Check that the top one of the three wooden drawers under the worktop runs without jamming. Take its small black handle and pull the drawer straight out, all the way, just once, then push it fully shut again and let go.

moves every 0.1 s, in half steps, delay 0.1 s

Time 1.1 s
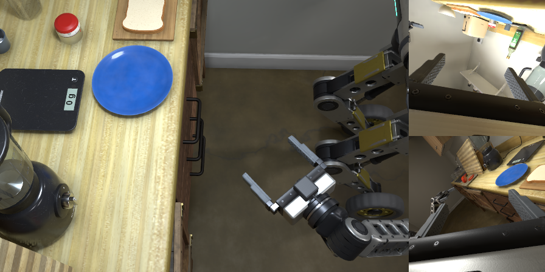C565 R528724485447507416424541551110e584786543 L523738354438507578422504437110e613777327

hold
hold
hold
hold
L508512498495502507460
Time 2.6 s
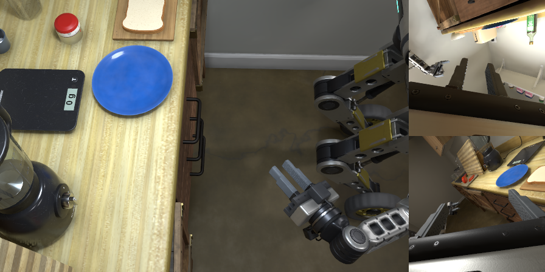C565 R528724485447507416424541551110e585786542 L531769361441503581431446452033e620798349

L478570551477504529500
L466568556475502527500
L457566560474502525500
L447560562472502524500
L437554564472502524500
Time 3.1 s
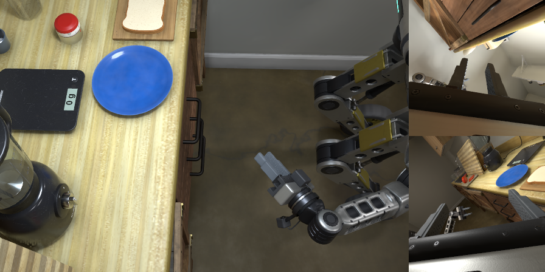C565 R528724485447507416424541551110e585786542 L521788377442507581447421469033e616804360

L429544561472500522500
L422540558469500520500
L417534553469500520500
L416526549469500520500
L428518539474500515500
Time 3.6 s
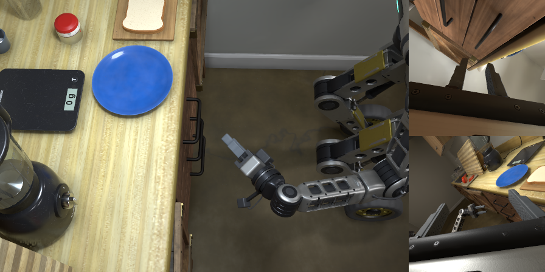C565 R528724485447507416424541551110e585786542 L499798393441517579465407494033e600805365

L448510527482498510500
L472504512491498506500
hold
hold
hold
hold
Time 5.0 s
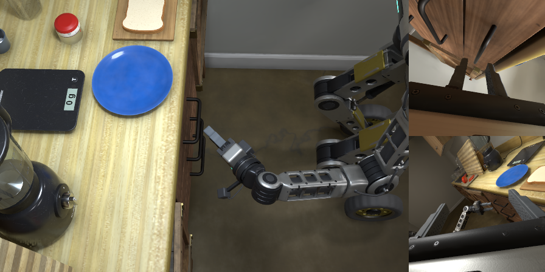C565 R528724485447507416424541551110e585786542 L491799398440521577470405502033e594804367

L467504547
L464508546
L469508539
L479506529
L491504514
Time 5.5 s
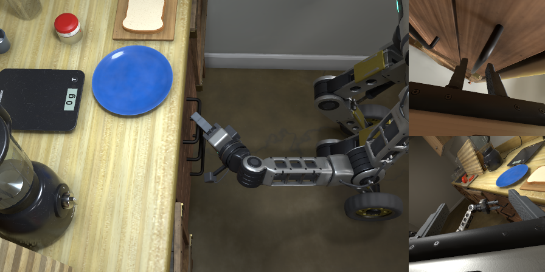C565 R528724485447507416424541551110e585786542 L483801409440521577469405502033e587804373

L496502503
hold
L500500500500500500466
hold
hold
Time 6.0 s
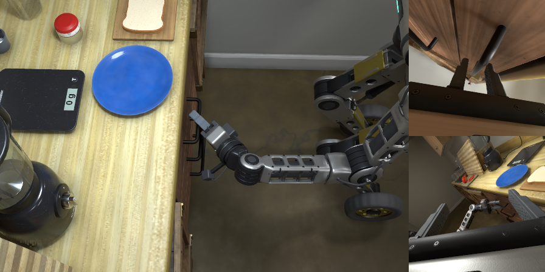C565 R528724485447507416424541551110e585786542 L483802409440521577469405502009e587803373

L500498500
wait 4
L500496502
hold
hold
L513496502
L531496500
L555496497
L583496496
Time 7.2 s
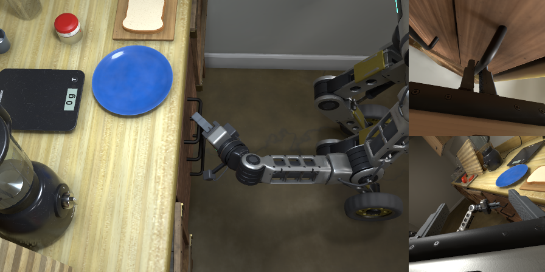C565 R527724485447507416425541551110e585786542 L485802409439521577469405502009e591805373

L599496495e587520497
L597496495
L597496495
L599496495
L599496495
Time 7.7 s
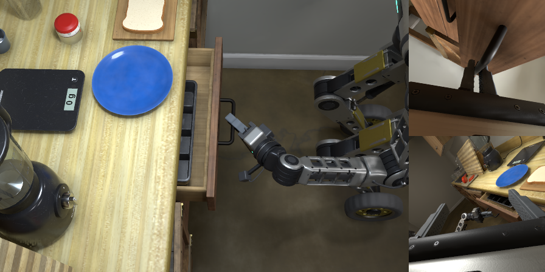C565 R528724485447507416424541551110e584786542 L510802407439521576469405502009e616808372

L599496495
L599496495
L599496495e594474512
L599496495e593466518
L599496495e594458520
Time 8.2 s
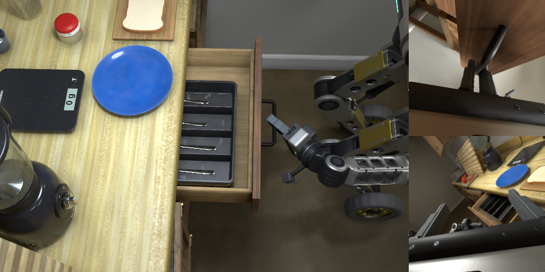C565 R528724485447507416424541551110e584786542 L537802406439521576469405502009e644802375

L599496495e592450520
L597496495e587444526
L589496495
L579496497
L565496497
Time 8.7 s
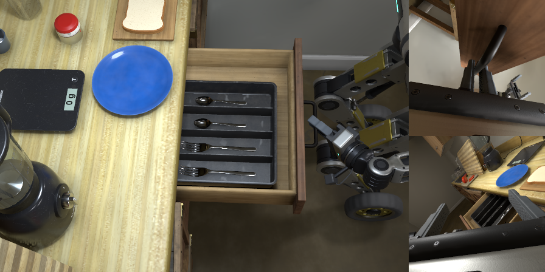C565 R528724485447507416424541551110e584786542 L562802404439521576470405502009e666787384

L553496498
L538496498
L528496498
L520496500
L514496499
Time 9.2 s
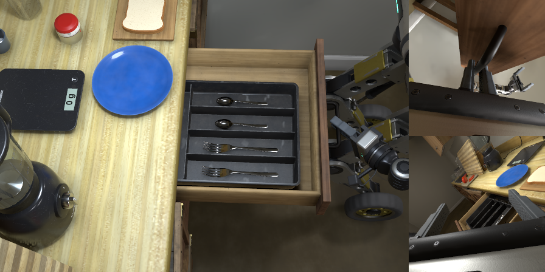C565 R528724485447507416424541551110e584786542 L573802403439521576470405502009e673779388

L514496499
hold
hold
L496496501
L476496503
L444496505
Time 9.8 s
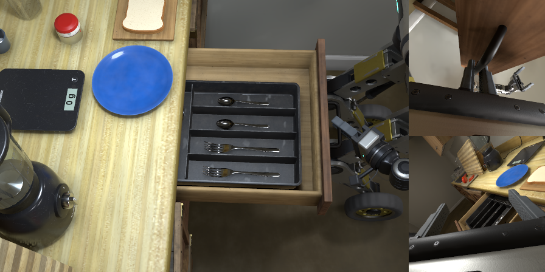C565 R528723485447507416424541551110e584786542 L571802403439521576469405502009e672781386

L420496506e437566462
L407496506e420572459
L405496507e413568460
L404496507e407560465
L405496507e404552470
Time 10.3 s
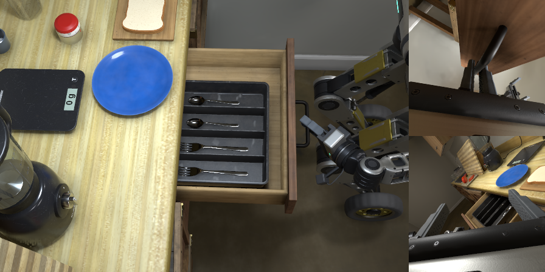C565 R528724485447507416424541551110e585786542 L547802405440522577468405502009e651798376

L405496507e402544477
L405496507
L405496507
L405496507
L405496507
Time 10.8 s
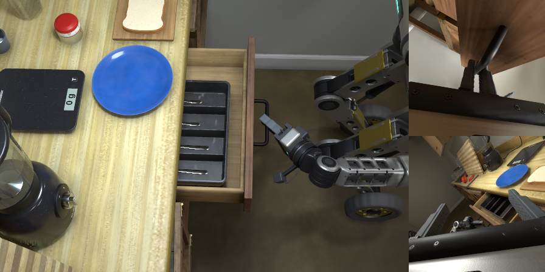C565 R528724485447507416424541551110e584786542 L522802407440521577468405502009e625807371

L405496507
L405496507
L405496507
L412496507
L422496507e425490515
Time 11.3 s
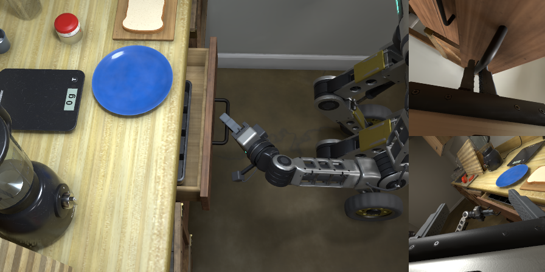C565 R528724485447507416424541551110e584786542 L497801408440521577469405502009e600807371

L438496506
L450496504
L462496504
L470496504
L482496504
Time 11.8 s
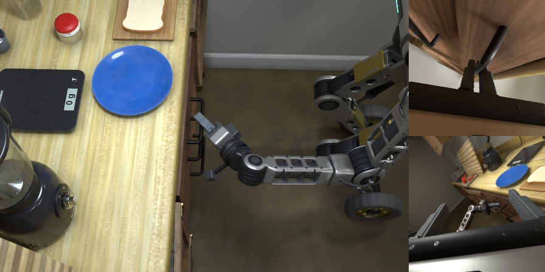C565 R528724485447507416425541551110e584786542 L483801409440521577469405502010e587804373

L494496501
hold
hold
L494496501498498500523
hold
hold
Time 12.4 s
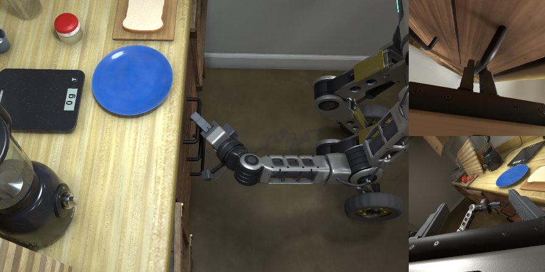C565 R528724485447507416424541551110e584786542 L482800409440521577470405502032e586803373

L502504500
L504502497
L515498485
L530492467
L541488451
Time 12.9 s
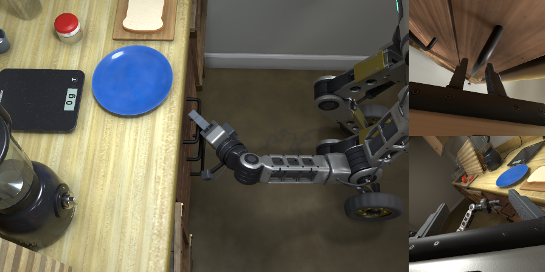C565 R528724485447507416424541551110e585786542 L484800407439521577469405502032e589804371

L547484442500500500540
L547484442502502500540
L540486447502502500540
L531490459500500500537
L523492473
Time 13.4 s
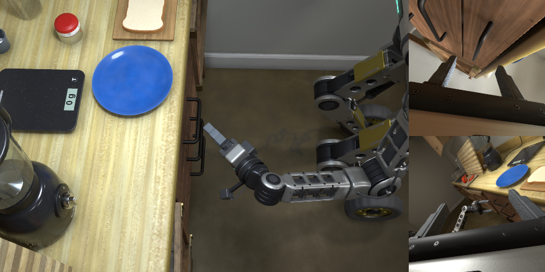C565 R528724485447507416424541551110e584786542 L496797393440521577469405502090e598804363

L511496485
hold
hold
hold
hold
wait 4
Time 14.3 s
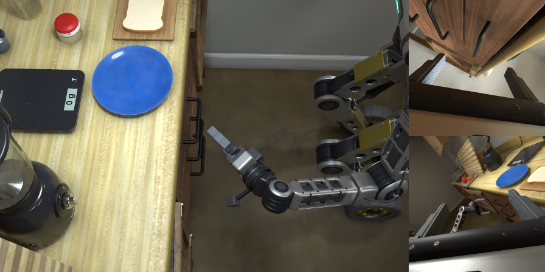C565 R528724485447507416424541551110e584786542 L498796390440521577469405502109e599804362

L500502500
hold
hold
hold
hold
hold
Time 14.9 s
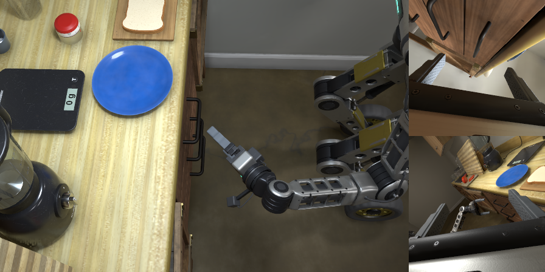C565 R528724485447507416424541551110e584786542 L498796390440521577469405502109e599804362

hold
hold
hold
hold
hold
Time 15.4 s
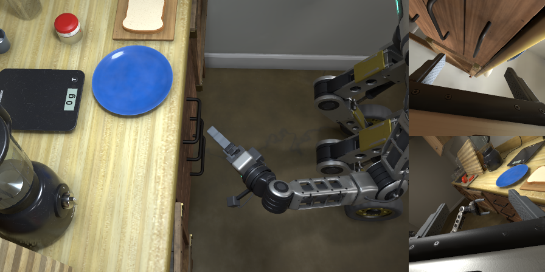C565 R528724485447507416424541551110e584786542 L498796390440521577469405502109e599804362

done
